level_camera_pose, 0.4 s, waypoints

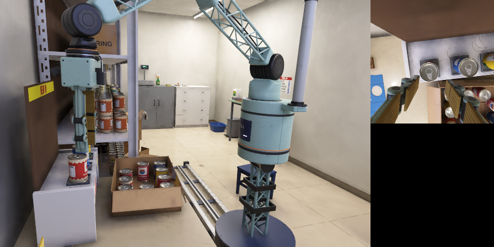R -291 219 725, -1 100 -1, -5 1 100, 64. Base. Camera 1244, 1 21 98, 100 -4 0
R427555431499600499495501600064 B500500500

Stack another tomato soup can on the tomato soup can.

R458562449500600500519500598060
